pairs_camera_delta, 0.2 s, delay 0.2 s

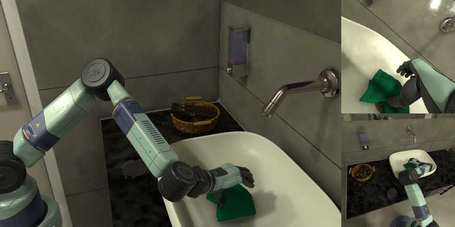R 179 220 946, 43 66 62, 73 -66 19, 68, tips 15 5 124, 21 88 126, 4 88 126, -12 89 121, -27 87 110. Camera 729, -5 -89 -46

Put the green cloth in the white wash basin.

position x=-37 y=-65 z=-32 rotation rx=-0.1 ry=+0.0 rz=+0.0 grip=+1 thumb thumb_x=+0 thumb_y=+0 thumb_z=+0 index index_x=+0 index_y=+0 index_z=+0 middle middle_x=+0 middle_y=+1 middle_z=+0 ring ring_x=+0 ring_y=+0 ring_z=+0 little little_x=-1 little_y=+3 little_z=-1
